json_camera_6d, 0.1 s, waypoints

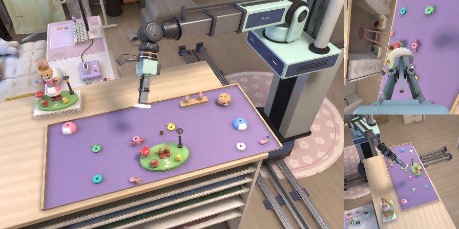R -101 -53 975, -11 99 7, -46 -11 88, 6. Base. Camera 1669, -4 -70 -71
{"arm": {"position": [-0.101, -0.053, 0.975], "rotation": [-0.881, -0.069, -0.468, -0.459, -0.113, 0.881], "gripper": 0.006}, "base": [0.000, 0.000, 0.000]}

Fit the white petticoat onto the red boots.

{"arm": {"position": [-0.097, -0.068, 0.953], "rotation": [-0.848, -0.275, -0.453, -0.500, 0.133, 0.856], "gripper": 0.000}, "base": [0.000, 0.000, 0.000]}
